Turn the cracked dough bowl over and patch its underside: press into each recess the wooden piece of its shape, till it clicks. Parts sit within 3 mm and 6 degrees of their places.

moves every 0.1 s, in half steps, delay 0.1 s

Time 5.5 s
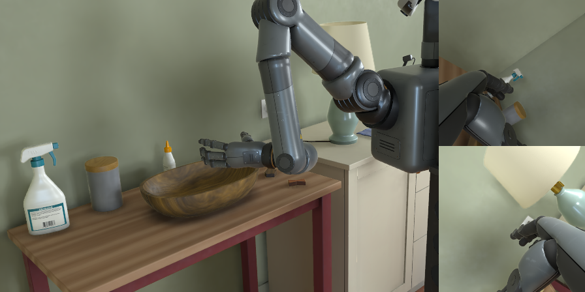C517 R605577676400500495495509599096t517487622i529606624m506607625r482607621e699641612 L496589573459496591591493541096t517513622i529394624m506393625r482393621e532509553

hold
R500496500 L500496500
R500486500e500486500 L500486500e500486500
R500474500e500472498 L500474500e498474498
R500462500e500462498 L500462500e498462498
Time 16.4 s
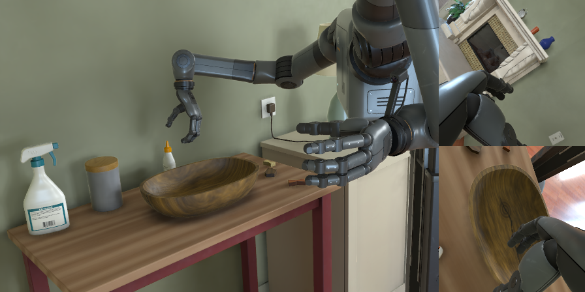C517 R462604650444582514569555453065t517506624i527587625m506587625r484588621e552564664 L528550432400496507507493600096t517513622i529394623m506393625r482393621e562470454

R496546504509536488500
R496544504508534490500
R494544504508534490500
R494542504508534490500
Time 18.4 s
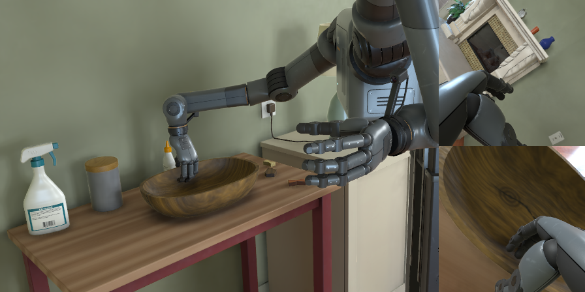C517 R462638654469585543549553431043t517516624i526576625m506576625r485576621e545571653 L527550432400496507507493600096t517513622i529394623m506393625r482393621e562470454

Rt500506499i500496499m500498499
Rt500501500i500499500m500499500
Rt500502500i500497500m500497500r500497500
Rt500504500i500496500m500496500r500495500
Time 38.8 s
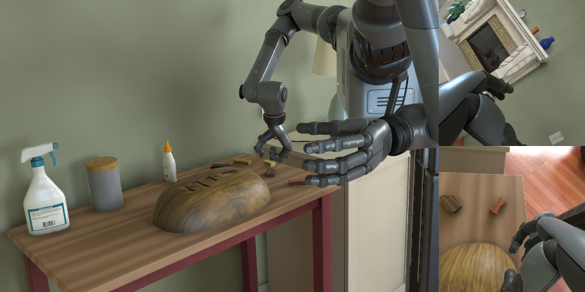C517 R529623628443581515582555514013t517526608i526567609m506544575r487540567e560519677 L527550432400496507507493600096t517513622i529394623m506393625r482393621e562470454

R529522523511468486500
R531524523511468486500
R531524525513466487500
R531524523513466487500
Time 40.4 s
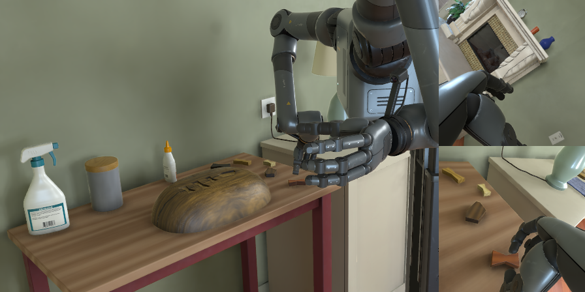C517 R556644648475597501533508594013t517526608i526567609m506544575r487540567e553530674 L527550432400496507507493600096t517513622i529394623m506393625r482393621e562470454

R517514513506480492500
R514508509504486494500
R506504504
hold
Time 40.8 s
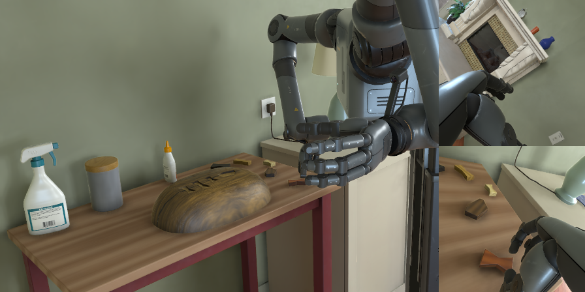C517 R560647650481598501520503598013t517526608i526567609m506544575r487540567e552531673 L527550432400496507507493600096t517513622i529394623m506393625r482393621e562470454

hold
hold
R500502500
R496504502
R494506504
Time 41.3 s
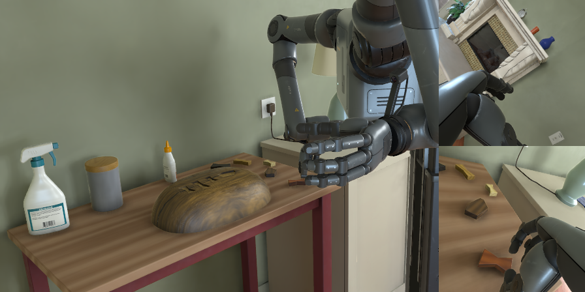C517 R560647651481598502520503598013t517526608i526567609m506544575r487540567e552532673 L527550432400496507507493600096t517513622i529394623m506393625r482393621e562470454

R494506504500502500500
R494506504
R494506506
R494506506
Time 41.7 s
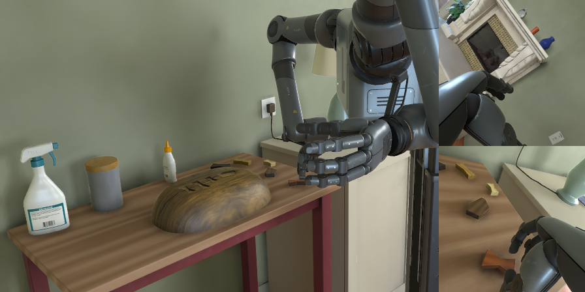C517 R558649651481598502521503598013t517526608i526567609m506544575r487540567e551532673 L527550432400496507507493600096t517513622i529394623m506393625r482393621e562470454

R494506504502502500500
R494508502
R494508504
R494508504
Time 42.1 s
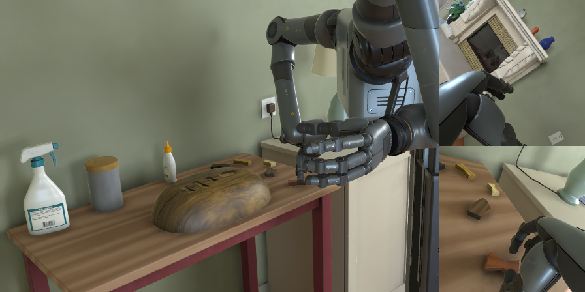C517 R557650652481598503522502598013t517526608i526567609m506544575r487540567e551533673 L527550432400496507507493600096t517513622i529394623m506393625r482393621e562470454

R496508502
R498510500
R498510502
R498510502
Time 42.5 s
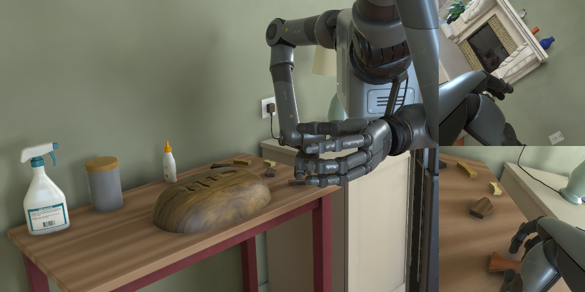C517 R556652653481598503522502598013t517526608i526567609m506544575r487540567e550534672 L527550432400496507507493600096t517513622i529394623m506393625r482393621e562470454

R500510500
R500510500
R500508500
R500508500
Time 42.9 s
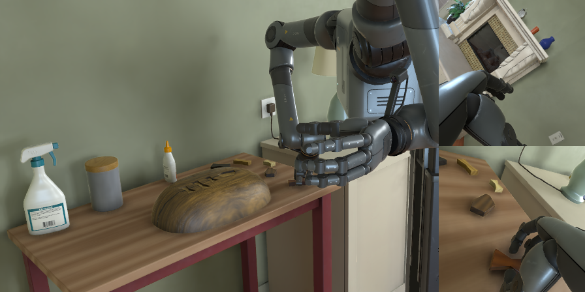C517 R556655653481598503522502598013t517526608i526567609m506544575r487540567e549536672 L527550432400496507507493600096t517513622i529394623m506393625r482393621e562470454

R500510500
R500510500
R500508500
R500500500
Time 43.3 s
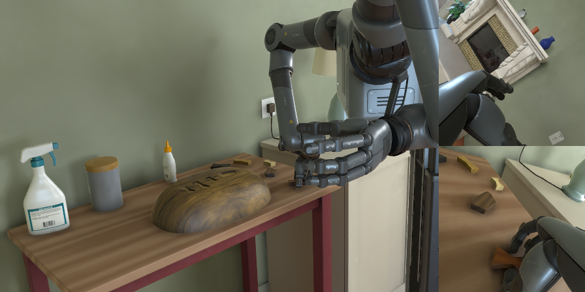C517 R556656653481598503522501598013t518526607i526567609m506544574r487540567e549538671 L527550432400496507507493600096t517513622i529394623m506393625r482393621e562470454

hold
hold
hold
hold
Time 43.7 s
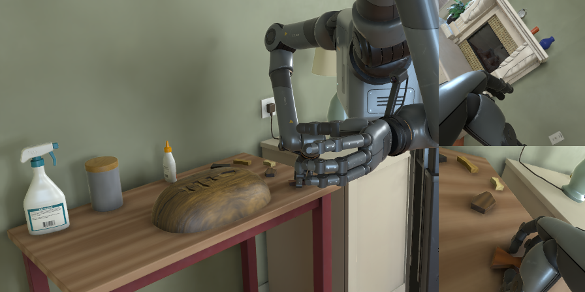C517 R556656653481598503522502598013t518526607i526567609m506544575r487540567e549538671 L527550432400496507507493600096t517513622i529394623m506393625r482393621e562470454

hold
R500492500
R500486500t500503500i500497500
Rt500505500i500495500
R500496500500502500500i500495500
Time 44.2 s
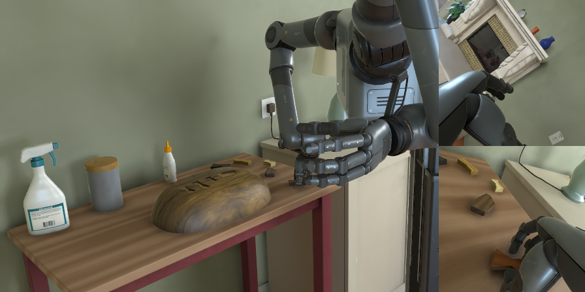C517 R556654653481598503522502598009t518528608i526564609m506544575r487540567e550536672 L527550432400496507507493600096t517513622i529394623m506393625r482393621e562470454

R500500500i500495500
Ri500495500
Rt500501500i500495500
Rt500502500i500495500
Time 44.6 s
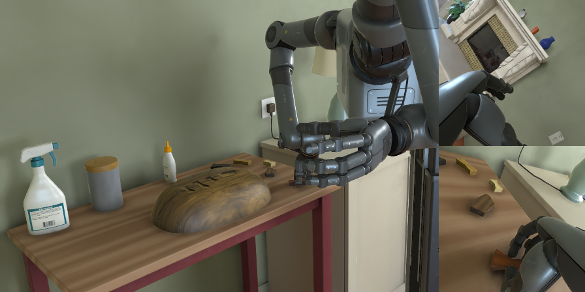C517 R556654653481598503523502597004t518531608i525559609m506544575r487540567e550536672 L527550432400496507507493600096t517513622i529394623m506393625r482393621e562470454

Rt500503500i500495500
Rt500500499i500499499
Rt500503498i500497497m500500498r500500498
Rt501506497i500495496m500500497r500500497
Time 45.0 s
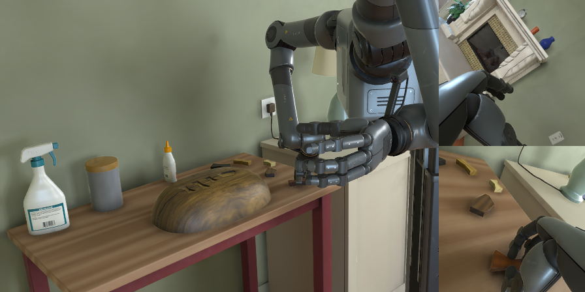C517 R556654653481598503523502597003t517531607i525556609m506544574r487540567e550536672 L527550432400496507507493600096t517513622i529394623m506393625r482393621e562470454

Rm500500497r500500497
Rt501508498i499493497m500500497r500500497
Rm500500497r500500497
Rt501506498i500494497m500500497r500500497
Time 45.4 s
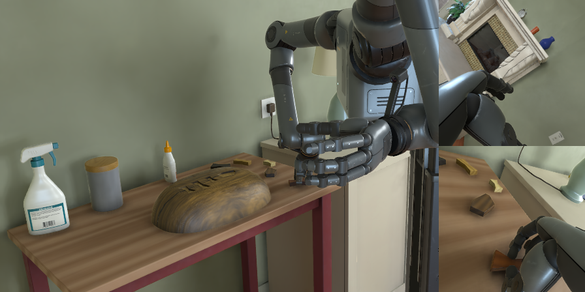C517 R556654653481598503523502597002t517532608i525556609m506544570r487540562e550536672 L527550432400496507507493600096t517513622i529394623m506393625r482393621e562470454

Rt501504498i500495497m500500497r500500497
Rt501503499i500496498m500500497r500500497
R500498500r500501498
R498484500
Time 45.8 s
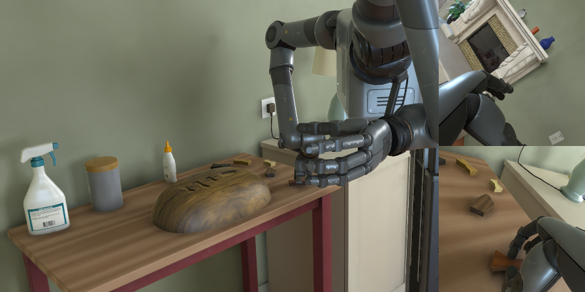C517 R556654653481598503523502597002t517532608i525556609m506544567r487540559e550536672 L527550432400496507507493600096t517513622i529394623m506393625r482393621e562470454

R494470496500502500500r500501500
R477456483500508500500
R455448470500516500500
R440442461500522500500t501504498
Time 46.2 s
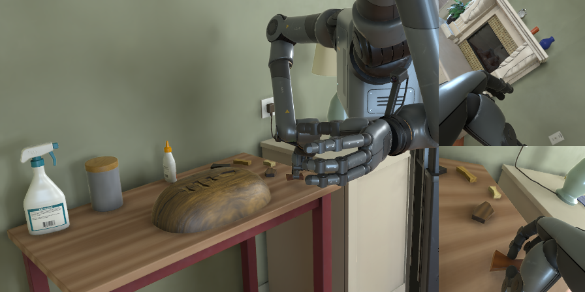C517 R551645650481598504529502596002t517532608i525556609m506544566r487542559e550529673 L528550432400496507507493600096t517513622i529394623m506393625r482393621e562470454

R434438457500524500500t501505498i500495498m500501499
R434436455500524500500t501506497i500495497m500501498r500501499
R434436457500524500500i500494496r500501498
R432438455500524500500t501507497i499493496
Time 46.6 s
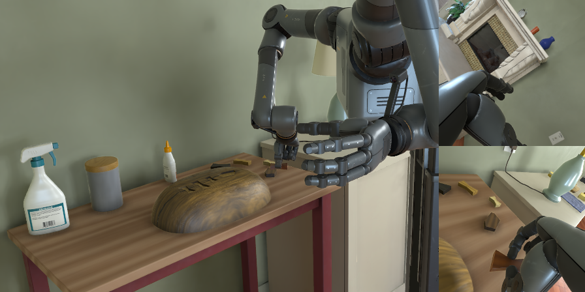C517 R537631640482598508546502589003t517532608i525556609m506545565r487542558e547523671 L527550432400496507507493600096t517513622i529394623m506393625r482393621e562470454

R428442453500524500500m500500499
R424448450500526500500e461484470
R422456448498526500500
R418468446498526500500
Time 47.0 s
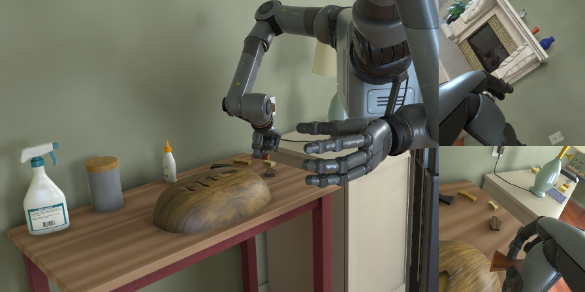C517 R521620630484598511562502579002t517532608i525556609m506545564r486543557e539520665 L527550432400496507507493600096t517513622i529394623m506393625r482393621e562470454

R416478446500528500500
R416490446500528500500
R415500444500526502500
R415512444500526502500
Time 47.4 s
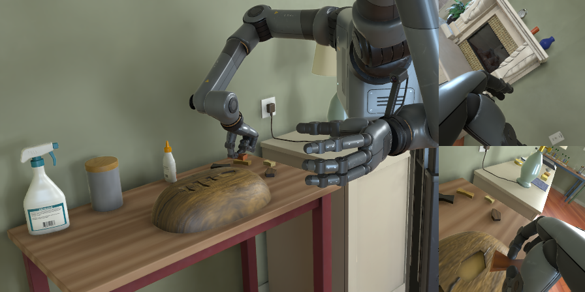C517 R505617620487598513575501566002t517532608i525556609m506545564r486543557e531523657 L527550432400496507507493600096t517513622i529394623m506393625r482393621e562470454

R416522444500526502500
R416530446500524502500
R418534448500524502500
R426530453500522502500
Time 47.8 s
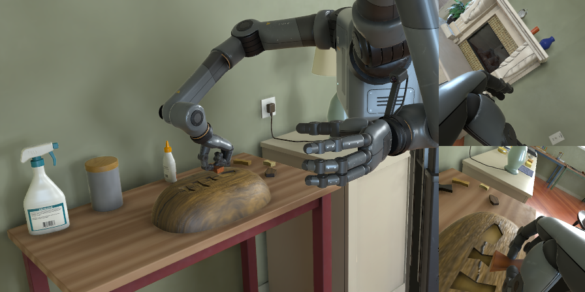C517 R485623607490598517588501548002t517532608i525556609m506545564r486543557e519534637 L527550432400496507507493600096t517513622i529394623m506393625r482393621e562470454

R436528459500518502500
R451520470500512502500
R469514483500508502500
R486508493
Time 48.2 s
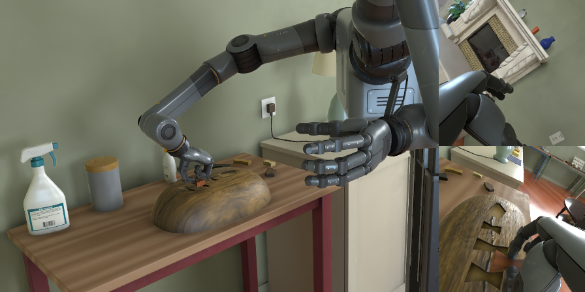C517 R474627599492598518592501538002t517532608i525556609m506545564r486543557e516542624 L527550432400496507507493600096t517513622i529394623m506393625r482393621e562470454

R496502500
hold
Rt503508497
hold
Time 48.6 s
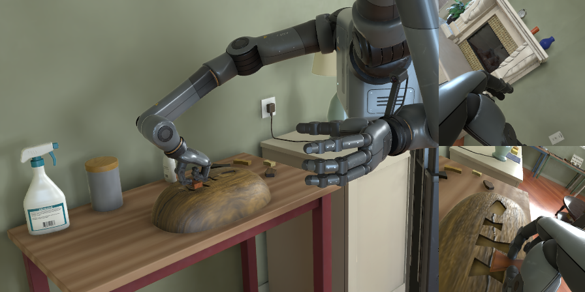C517 R474628599491598518592502538002t517532608i525556609m506545564r486543557e516542623 L527550432400496507507493600096t517513622i529394623m506393625r482393621e562470454

R496502504
R494502506
R492504508t502505498i499495497
R492502508t502503499i500496498
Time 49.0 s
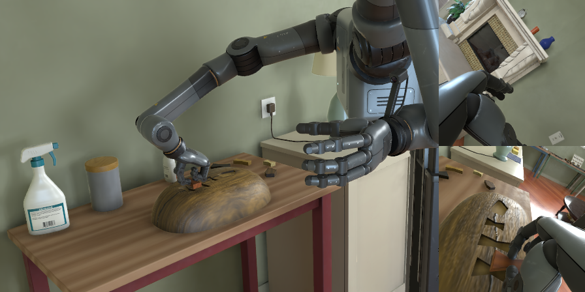C517 R472628600491598518592502538002t517532608i525556610m506545564r486543557e516543623 L527550432400496507507493600096t517513622i529394623m506393625r482393621e562470454

R492502508t502503498m500500501r500500501
R492502508m500500502r500499502
R494504508
R494502508
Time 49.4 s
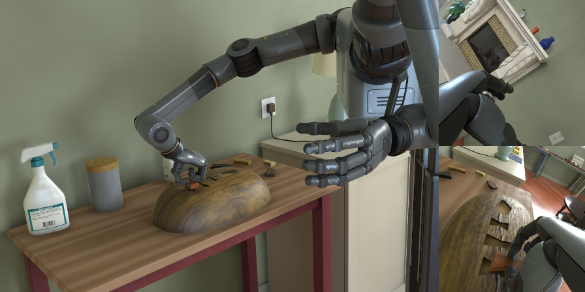C517 R471629602491598518592502538003t518531608i525556609m506545565r487542558e516543622 L527550432400496507507493600096t517513622i529394623m506393625r482393621e562470454

R492502508
R492504508
R494506506
R496508504
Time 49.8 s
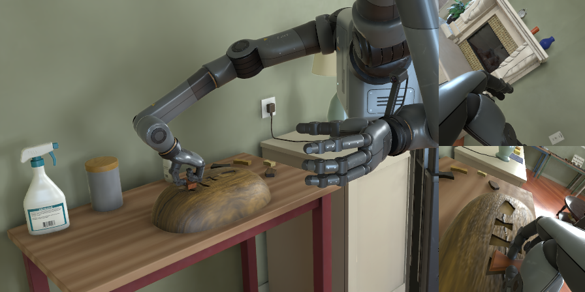C517 R469630603491598518592502538003t518531608i525556609m506545566r487542559e516544621 L527550432400496507507493600096t517513622i529394623m506393625r482393621e562470454

R498510504
R500510502
R500510500
R500508500
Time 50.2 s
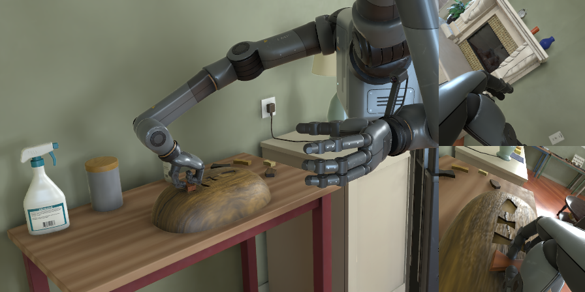C517 R469632604491598518592501538003t518531608i525556609m506545566r487542559e516546619 L527550432400496507507493600096t517513622i529394623m506393625r482393621e562470454

R502506500
R502506500
R500500500t501505499
Ri500496497r500501499
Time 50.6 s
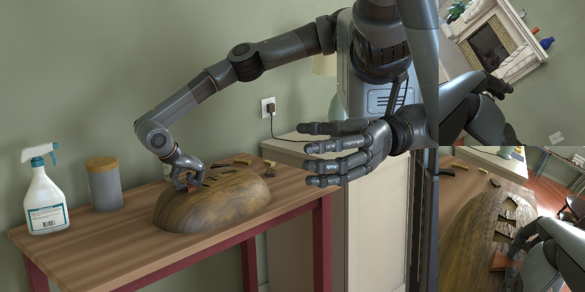C517 R469633604491598518592502538003t517531607i525556609m506545566r487542559e517546619 L527550432400496507507493600096t517513622i529394623m506393625r482393621e562470454

Rt502506498m500500499
Rr500501499
Rm500500498r500500499
hold
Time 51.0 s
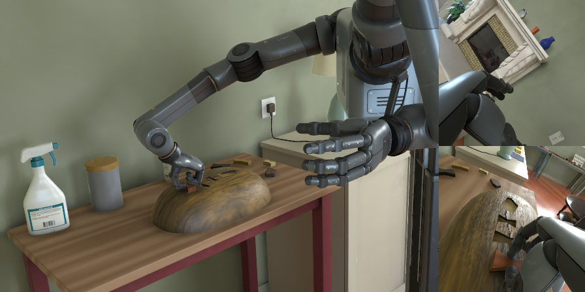C517 R469632604491598518592502538003t517531608i525556609m506545564r486543557e516546619 L527550432400496507507493600096t517513622i529394623m506393625r482393621e562470454

Rt502505498
R502498500t502504499i500497498m500500501
R502494500m500500502r500500501
R502494500498498500500
R502496500498496500500m500500502r500499502
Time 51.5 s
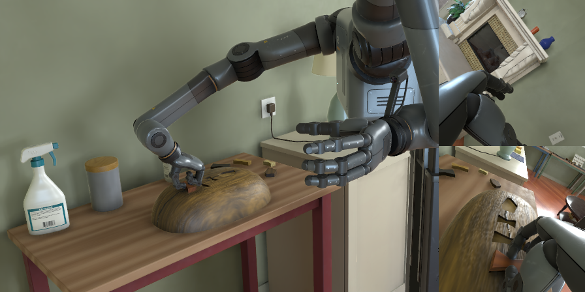C517 R469632604491598518592502538003t518531608i525556609m506545565r487542558e516545620 L527550432400496507507493600096t517513622i529394623m506393625r482393621e562470454

hold
hold
R500502500
R502504500
